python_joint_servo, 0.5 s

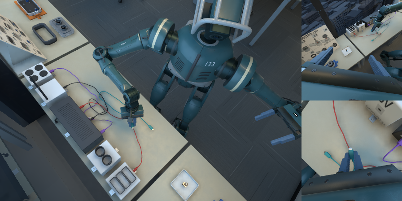R joints 54 49 -64 120 -119 81 26, 430 -150 74, 25 20 -95, 61 -79 -1, 14. L joints -11 69 69 122 -59 95 -37, 306 359 403, 57 -60 -56, -82 -45 -35, 110. Torso joints 331. Base. Camera 760 -4 1038, -46 -11 -88, -45 88 12
right.servo_j([0.935, 0.855, -1.121, 2.088, -2.084, 1.422, 0.452])
right.gripper.move(0.014)
left.servo_j([-0.185, 1.199, 1.197, 2.125, -1.025, 1.654, -0.648])
left.gripper.move(0.110)
torso.move(0.331)
base.move(0.000, 0.000, 0.000)

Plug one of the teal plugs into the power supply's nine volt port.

right.servo_j([0.840, 1.048, -1.032, 2.119, -2.167, 1.438, 0.875])
right.gripper.move(0.000)
